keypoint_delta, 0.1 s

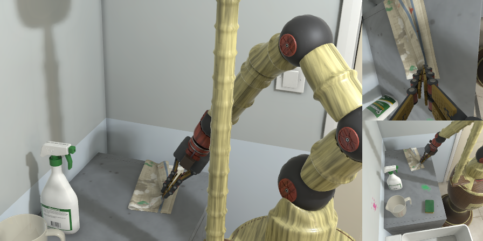R -20 895 1406, -46 87 17, 81 49 -32, 1. Camera 960, 1 43 90, 100 -2 0

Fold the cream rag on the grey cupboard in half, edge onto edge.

R501503498504503498496498501
